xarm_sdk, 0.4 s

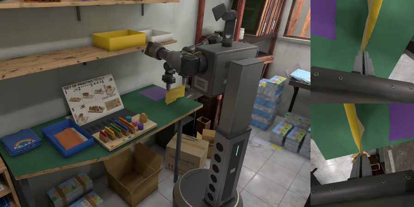R 571 -127 142, 0 0 -100, 98 22 0, 3. L 530 71 142, 1 0 -100, -98 -22 -1, 2. Base. Camera -882 1077 895, 76 -47 -46, -52 -85 2
right.set_servo_cartesian([571.5, -126.6, 142.3, 179.9, -0.3, 102.6])
right.set_gripper_position(20)
left.set_servo_cartesian([529.8, 71.0, 141.9, -179.7, 0.0, -77.4])
left.set_gripper_position(18)
base.move(0.0, 0.0, 0.0)

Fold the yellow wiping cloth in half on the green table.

right.set_servo_cartesian([571.4, -126.7, 142.2, 179.9, -0.3, 102.6])
right.set_gripper_position(33)
left.set_servo_cartesian([529.7, 71.1, 141.7, -179.7, 0.0, -77.4])
left.set_gripper_position(0)
base.move(0.1, 0.0, 0.0)
